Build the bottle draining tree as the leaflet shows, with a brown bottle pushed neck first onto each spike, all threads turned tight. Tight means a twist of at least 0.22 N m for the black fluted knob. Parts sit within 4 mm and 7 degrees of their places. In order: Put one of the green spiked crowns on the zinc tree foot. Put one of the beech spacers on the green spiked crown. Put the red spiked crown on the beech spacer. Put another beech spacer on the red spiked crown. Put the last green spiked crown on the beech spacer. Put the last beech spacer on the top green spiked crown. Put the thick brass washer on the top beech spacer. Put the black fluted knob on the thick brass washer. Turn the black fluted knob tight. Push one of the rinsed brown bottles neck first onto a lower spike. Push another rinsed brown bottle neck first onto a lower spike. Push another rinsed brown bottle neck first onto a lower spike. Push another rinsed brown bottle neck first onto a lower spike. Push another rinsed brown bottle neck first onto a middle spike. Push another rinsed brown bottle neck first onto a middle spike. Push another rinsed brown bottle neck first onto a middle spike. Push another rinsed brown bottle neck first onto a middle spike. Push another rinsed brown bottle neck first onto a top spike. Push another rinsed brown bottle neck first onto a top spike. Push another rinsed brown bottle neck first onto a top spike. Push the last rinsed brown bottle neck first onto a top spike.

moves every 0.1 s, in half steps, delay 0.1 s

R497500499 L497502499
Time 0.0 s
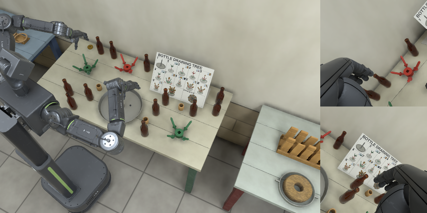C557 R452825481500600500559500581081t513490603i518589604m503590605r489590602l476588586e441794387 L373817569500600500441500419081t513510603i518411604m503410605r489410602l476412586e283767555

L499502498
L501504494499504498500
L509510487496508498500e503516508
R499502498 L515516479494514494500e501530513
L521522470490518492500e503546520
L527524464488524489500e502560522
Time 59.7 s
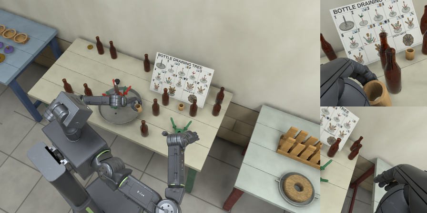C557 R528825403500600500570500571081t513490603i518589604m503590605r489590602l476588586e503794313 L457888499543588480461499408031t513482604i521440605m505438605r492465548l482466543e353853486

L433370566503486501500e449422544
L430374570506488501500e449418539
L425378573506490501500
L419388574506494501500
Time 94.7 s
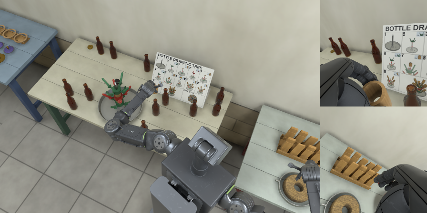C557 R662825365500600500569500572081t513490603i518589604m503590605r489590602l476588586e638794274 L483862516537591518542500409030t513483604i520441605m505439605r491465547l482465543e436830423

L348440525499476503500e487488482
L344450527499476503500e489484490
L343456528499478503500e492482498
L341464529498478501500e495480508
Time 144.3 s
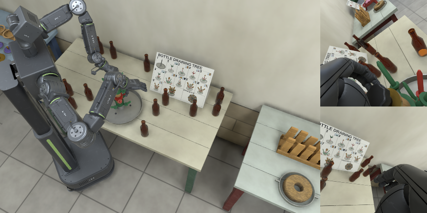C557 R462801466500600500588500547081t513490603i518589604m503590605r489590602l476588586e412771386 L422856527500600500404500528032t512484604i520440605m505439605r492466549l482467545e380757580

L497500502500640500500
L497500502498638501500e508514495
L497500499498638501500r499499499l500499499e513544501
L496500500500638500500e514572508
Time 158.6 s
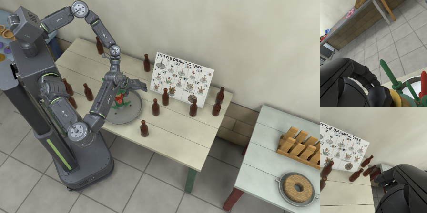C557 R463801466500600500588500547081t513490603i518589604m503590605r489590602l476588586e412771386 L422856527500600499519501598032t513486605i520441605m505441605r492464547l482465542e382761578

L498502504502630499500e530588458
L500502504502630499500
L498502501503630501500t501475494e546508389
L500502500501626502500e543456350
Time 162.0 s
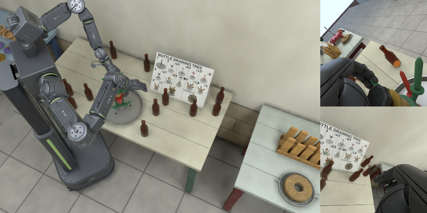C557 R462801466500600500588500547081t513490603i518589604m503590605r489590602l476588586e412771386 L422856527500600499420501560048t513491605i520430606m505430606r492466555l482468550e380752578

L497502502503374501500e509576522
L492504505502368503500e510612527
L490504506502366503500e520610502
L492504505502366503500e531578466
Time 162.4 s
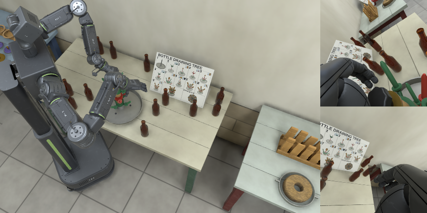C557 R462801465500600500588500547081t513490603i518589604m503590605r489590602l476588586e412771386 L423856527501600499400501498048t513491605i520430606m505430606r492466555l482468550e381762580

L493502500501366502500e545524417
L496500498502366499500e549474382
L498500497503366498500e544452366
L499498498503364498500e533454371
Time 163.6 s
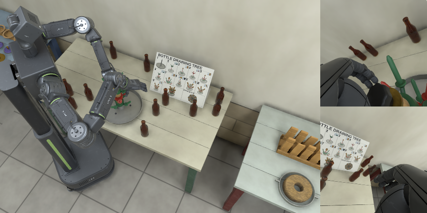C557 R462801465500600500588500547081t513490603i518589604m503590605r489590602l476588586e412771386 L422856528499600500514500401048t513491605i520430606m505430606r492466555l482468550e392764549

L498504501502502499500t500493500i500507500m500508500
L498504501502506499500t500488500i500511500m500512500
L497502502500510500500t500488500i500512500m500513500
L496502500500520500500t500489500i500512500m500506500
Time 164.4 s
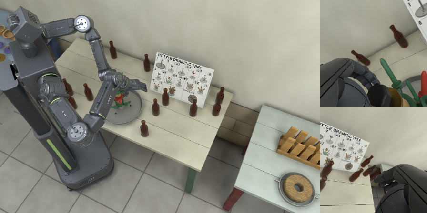C557 R463801465500600500588500547081t513490603i518589604m503590605r489590602l476588586e412771386 L422857528499600501488501401033t513484605i520439606m506439605r492466555l482467549e392764551

L497502499497630499500t501477494i499512497m500512496l500500498e474528609
L496500500499632498500t501478494r500500498
L496500500499632498500r500500498l500500498e459502601
L494500499499634498500e444516618
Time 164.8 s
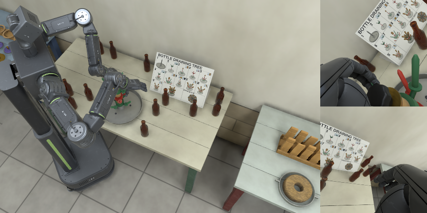C557 R462801466500600500588500547081t513490603i518589604m503590605r489590602l476588586e412771386 L422857528499600500425499434032t513484604i520439605m506439605r492467552l482467547e388767567

L496500498499634498500m499512497r500500498l501499498e434526621
L496500500499634498500
L496500500499634498500r500500498l500500498e441492582
L496500500499634498500
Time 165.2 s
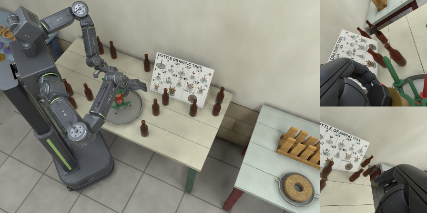C557 R462801466500600500588500547081t513490603i518589604m503590605r489590602l476588586e412771386 L422857528499600501400499503032t513484604i520439605m505439605r492467550l483466545e380769584

L496502500497634499500
L497500502497634499500r499499499l500499499
L500498500496632498500e533422425
L500498500497632499500e537458427
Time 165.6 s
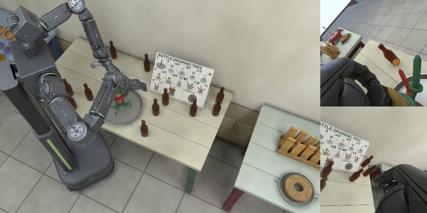C557 R462801466500600500588500547081t513490603i518589604m503590605r489590602l476588586e412771386 L422857527500600501430500572032t512484604i520440605m505439605r492466548l482466543e376761587

L498498501500634500500e532500449
L495500503502634503500i499507498m500508497r500499499e526540474
L495502503504632502500e522570491
L497502502503632501500e522590491
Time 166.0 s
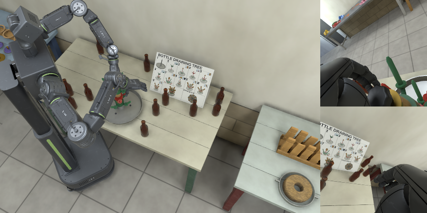C557 R463801466500600500588500547081t513490603i518589604m503590605r489590602l476588586e412771386 L422857527501600498499502600032t513486605i520442605m505442605r491465548l482465543e381758578

L498502504504632500500e525600480
Re501498502 L499502506504630500500e528594461
L499502503503630501500
Re503500501 L498502501500630500500t500475494i499509499m501509497r500499499e543508391
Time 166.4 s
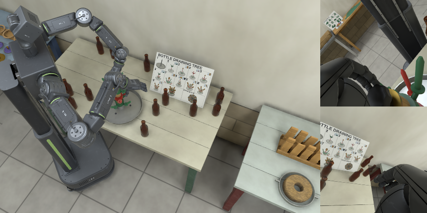C557 R462801465500600500588500547081t513490603i518589604m503590605r489590602l476588586e412771386 L421857527500600500568500573032t513485604i520440605m504441605r492465547l482465543e385773576

L499502498500626500500e546454348
L500500500502590499500e534444370
L500500500502550499500
hold
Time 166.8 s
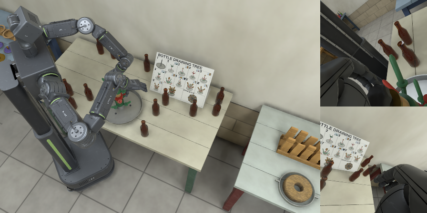C557 R463802465500600500588500547081t513490603i518589604m503590605r489590602l476588586e412771386 L421857528499600500598501518032t513484605i520440606m506440606r492464547l482465543e392771557

Li498511497m500511496
hold
Lt500483496i499507498m500508497
Lt500491499i500504500m500504499
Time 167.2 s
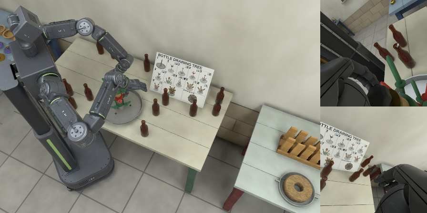C557 R462801466500600500588500547081t513490603i518589604m503590605r489590602l476588586e412771386 L422857528500600500599501514032t512484605i520440606m506440606r492464547l482465543e392770553

L500500500500498500500t500499500i500500501m500501500
L497500499500492500500t500501500i500499500m500499500
L497500499500482500500t500501500i500499500m500499500e497506521
L497502499501456497500t500502500i500498500m500498500e492514552
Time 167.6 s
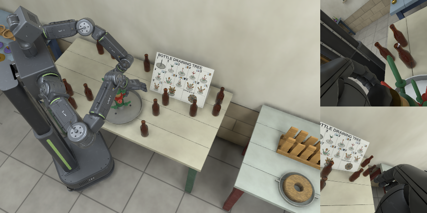C557 R462801465500600500588500547081t513490603i518589604m503590605r489590602l476588586e412771386 L422857528499600500599501516035t512486605i520438606m506438606r492464547l482465543e392770553

L498502501501422497500t500503500i500498500m500498500e477524595
L497502502499392498500t500507499i499492499m500493499r500500502l500500502e462536628
L498502504500374500500t500505499r500501503l500501503e445542643
L498498504498366501500t500503500r500502506l500501505e432538640
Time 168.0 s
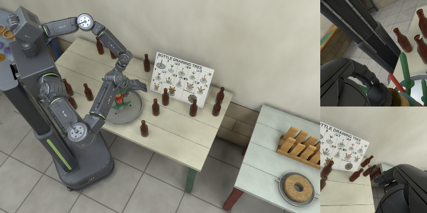C557 R463801465500600500588500547081t513490603i518589604m503590605r489590602l476588586e412771386 L422857527500600501583499556044t512490605i520433606m506434605r492464548l482465544e390773565

L498498501497364499500i500499500r500501503l500501504
L498496501497364499500t500499500
L497498499497364499500r500500502
L497498499497364499500l500500501
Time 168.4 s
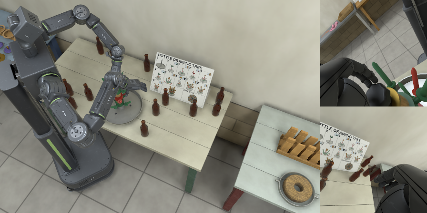C557 R462801466500600500588500547081t513490603i518589604m503590605r489590602l476588586e412771386 L422857528500600502521498598048t512491604i520430605m506430605r492466552l482467548e380776585

L496500498497364499500
L496498498496378498500r500500502
L498498501496402498500l501500501e521404435
L499498506499424498500e515436448
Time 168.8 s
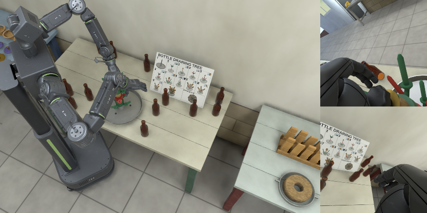C557 R462801466500600500588500547081t513490603i518589604m503590605r489590602l476588586e412771386 L422857527499600500450500587048t512491604i520431605m506430605r492466554l481467549e377761585

L498502508502438499500r500500501
L496504509504444500500l500501501e507478477
L497502507502432499500e507492484
L498502501502408499500e508514497
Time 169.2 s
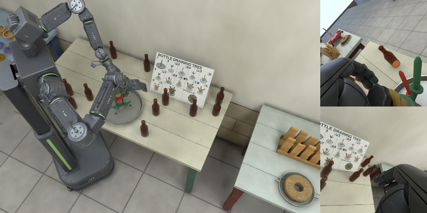C557 R463801466500600500588500547081t513490603i518589604m503590605r489590602l476588586e412771386 L422857527500600499422500562048t512491604i520431605m506430605r492466555l482467550e379753578

L498502501500386500500e507548515
L494504501501374502500e506590532
L492504505502368503500e508620528
L490504506502366503500e522606493
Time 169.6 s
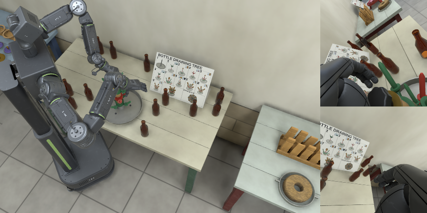C557 R462801465500600500588500547081t513490603i518589604m503590605r489590602l476588586e412771386 L423856527501600499400501504048t512491604i520431605m506430605r492466555l482468551e381759580

L492502505502366503500e539554442
L494502499503366501500e550502403
L498502497502364499500e551466374
L500500496503364498500e542456367
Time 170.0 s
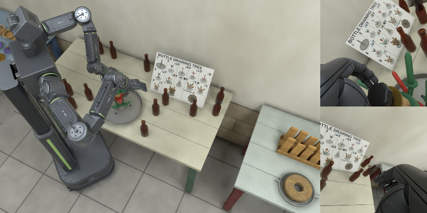C557 R462801466500600500588500547081t513490603i518589604m503590605r489590602l476588586e412771386 L421857528499600499425499434048t512491604i520431605m506430605r492466555l482468551e386770574

L499498498503364498500e530456375
L499498498503364498500e519468391
L501498497501388497500e512482417
L502498496501428497500
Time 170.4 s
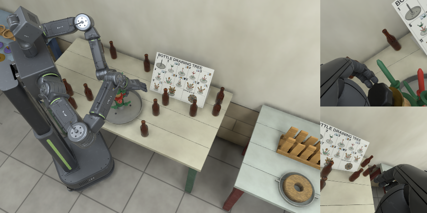C557 R463801465500600500588500547081t513490603i518589604m503590605r489590602l476588586e412771386 L421857528499600500491500400048t512491604i520431605m506430605r492466555l482468551e391764554

hold
hold
hold
hold
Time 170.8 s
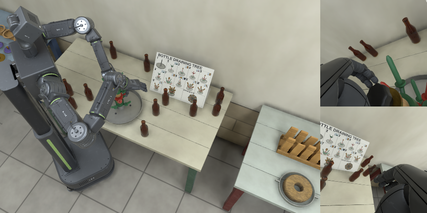C557 R462801465500600500588500547081t513490603i518589604m503590605r489590602l476588586e412771386 L422857528500600500514500401048t512491604i520431605m506430605r492466555l482468551e392764548

L497502499t500497500i500502500m499503500
L497504499500502500500t500491500i500508500m499508500
L498504501500504500500t500488500i500512500m500512500
L497502502500508500500t500489500i500512500m500512500
L497502502500520500500t500495500i500504500m500503500e499500513
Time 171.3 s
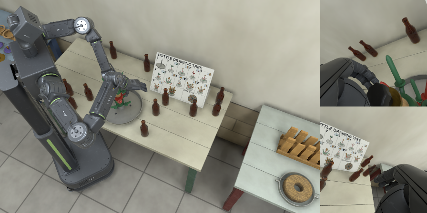C557 R463801465500600500588500547081t513490603i518589604m503590605r489590602l476588586e412771386 L422857527500600500513500401035t512484604i520437606m505437605r492466555l482468551e392764548

L497502499500536500500t501493499i499503499m500502499r500500499l500500499e498502523
L497504499500566500500t501484496i499506498m500505497r500500497l501500498e494506544
L498502501498596501500t501479494i499510497m500509496e489508568
L497502502497618499500m500509497l501500498e482518592
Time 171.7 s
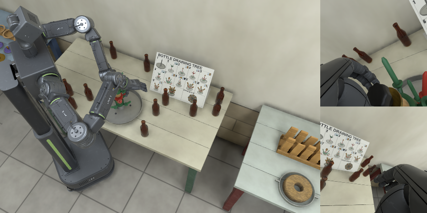C557 R463801465500600500588500547081t513490603i518589604m503590605r489590602l476588586e412771386 L422857528499600501494500400033t513484605i520438606m505438605r492466555l482468550e392764551

L498502501499630498500t501478494i499512497m500511497r500500498l501500498e474526609
L497500499499632498500r500500498
L497502499499634498500r500500498l500500498e459502604
L497502499499634498500e446516614
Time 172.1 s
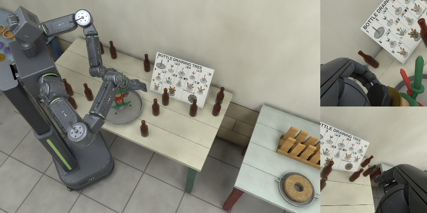C557 R462801465500600500588500547081t513490603i518589604m503590605r489590602l476588586e412771386 L422857528499600500432500427032t512483604i520439605m505439605r492466552l483468547e388767567

L494502499499634498500i499511498m500510497r500500498l500500498e429538632
L496500500499634498500e427532617
L497502502499634498500
L496502500499634498500t504478494r500499498l500499499e466456536
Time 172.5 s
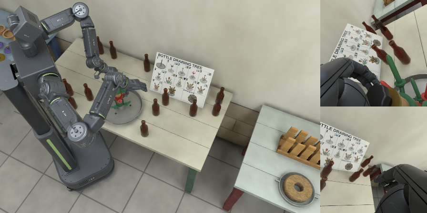C557 R463801466500600500588500547081t513490603i518589604m503590605r489590602l476588586e412771386 L422857528499600500400499494032t511483604i520439605m505439605r492466550l482467545e379770585

L497502499499634498500
L497500499497632499500
L500498500497632499500e533422425
L499498498497632499500r499499499l500499499
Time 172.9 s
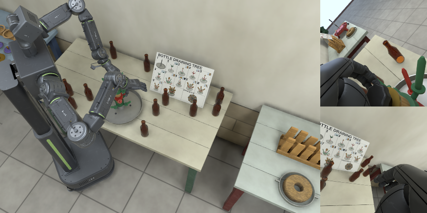C557 R462801466500600500588500547081t513490603i518589604m503590605r489590602l476588586e412771386 L422857527500600501424499565032t512484604i520439605m505439605r492465548l482467544e376761587

L496500500501634502500i499509498m500508498e532500449
L496500500502634503500e526540474
L495502503504632502500e522570491
L495502503504632502500e521590492
